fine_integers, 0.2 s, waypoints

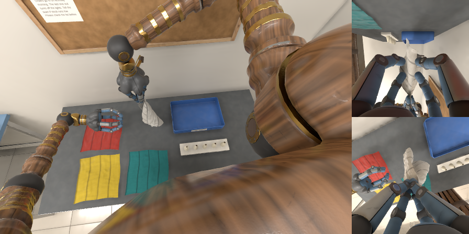R 537 -60 1228, -1 0 -100, -100 -5 1, 1, tips 0 -8 182, 10 -1 183, 0 12 184, -10 3 184. L 595 95 1003, -33 -89 -31, 74 -4 -67, 40, tips 0 30 179, 30 0 179, 0 -30 178, -29 0 178. Base. Head -28 64. Camera 94 -28 1861, 38 -20 -90, -46 -89 0
53748,-6049,122798,22706,-21607,-184,90,0,-831,18190,997,-129,18348,25,1218,18448,-1033,316,18379,59493,9526,100271,12722,19863,-16752,3979,0,2962,17857,3010,-16,17883,-8,-2977,17839,-2914,45,17822,0,0,0,-4804,11188

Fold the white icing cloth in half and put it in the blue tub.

53720,-6024,122819,22714,-21595,-174,0,0,1901,16483,-3122,-24,15729,-32,-2908,15741,3081,-45,15814,58264,8513,100959,12410,19926,-16654,4007,0,2895,17809,3056,-16,17895,-9,-2991,17830,-2938,45,17828,0,-1,-1,-4804,11189
